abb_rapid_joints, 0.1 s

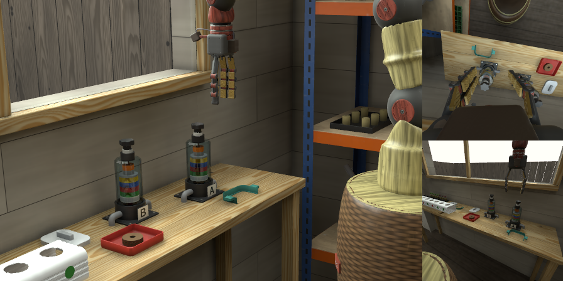R joints 45 14 22 79 0 63 158, 468 -441 327, 1 -2 -100, 39 92 -2, 80. Torso joints 245. Base. Camera 465 1496 695, 2 -97 -25, -100 -1 -2
MoveAbsJ [45.2,14.2,22.4,78.9,-0.4,62.9,158.2], vmax, fine, tool0;
g_MoveTo 80.1;
Set_torso [244.9];
Set_base [0.0,0.0,0.0];

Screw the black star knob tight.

MoveAbsJ [45.1,13.8,22.6,79.5,-0.4,63.3,158.3], vmax, fine, tool0;
Set_base [0.0,0.1,0.0];
